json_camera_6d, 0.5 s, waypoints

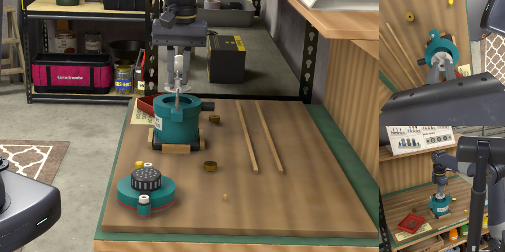R -24 -102 1296, -4 94 34, -100 -3 -2, 18. Camera 525, 3 -94 -35
{"arm": {"position": [-0.024, -0.102, 1.296], "rotation": [0.011, 0.345, -0.939, -0.999, -0.035, -0.024], "gripper": 0.018}}

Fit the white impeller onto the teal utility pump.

{"arm": {"position": [-0.024, -0.093, 1.300], "rotation": [0.011, 0.344, -0.939, -0.999, -0.035, -0.024], "gripper": 0.008}}
